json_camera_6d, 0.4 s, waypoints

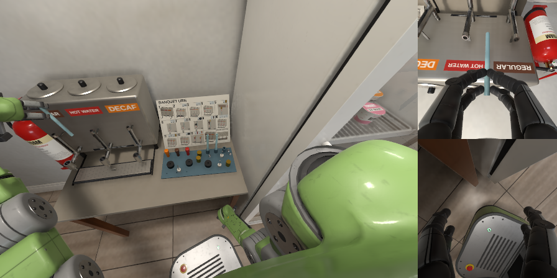R 128 541 959, 15 60 78, 79 41 -46, 126, tips 18 -74 147, 18 74 147, -18 74 147, -18 -74 147. L -602 -95 531, -10 -11 99, -99 12 -8, 0, tips 18 5 146, 18 -8 146, -18 -12 147, -18 12 147. Base. Head -26 50. Camera 1526, 0 -64 -77
{"right": {"position": [0.128, 0.541, 0.959], "rotation": [0.597, -0.685, 0.417, 0.789, 0.408, -0.460], "gripper": 0.126, "thumb": [0.018, -0.074, 0.147], "index": [0.018, 0.074, 0.147], "middle": [-0.018, 0.074, 0.147], "ring": [-0.018, -0.074, 0.147]}, "left": {"position": [-0.602, -0.095, 0.531], "rotation": [0.108, 0.987, 0.121, -0.989, 0.119, -0.083], "gripper": 0.000, "thumb": [0.018, 0.005, 0.146], "index": [0.018, -0.008, 0.146], "middle": [-0.018, -0.012, 0.147], "ring": [-0.018, 0.012, 0.147]}, "base": [0.000, 0.000, 0.000], "head": [-0.446, 0.875]}

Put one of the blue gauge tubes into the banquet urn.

{"right": {"position": [0.128, 0.541, 0.959], "rotation": [0.597, -0.685, 0.417, 0.789, 0.408, -0.459], "gripper": 0.126, "thumb": [0.018, -0.074, 0.147], "index": [0.018, 0.074, 0.147], "middle": [-0.018, 0.074, 0.147], "ring": [-0.018, -0.074, 0.147]}, "left": {"position": [-0.693, -0.104, 0.528], "rotation": [0.102, 0.986, 0.133, -0.990, 0.115, -0.088], "gripper": 0.000, "thumb": [0.018, 0.003, 0.145], "index": [0.018, -0.005, 0.145], "middle": [-0.018, -0.007, 0.144], "ring": [-0.018, 0.006, 0.145]}, "base": [0.000, 0.000, 0.000], "head": [-0.446, 0.875]}
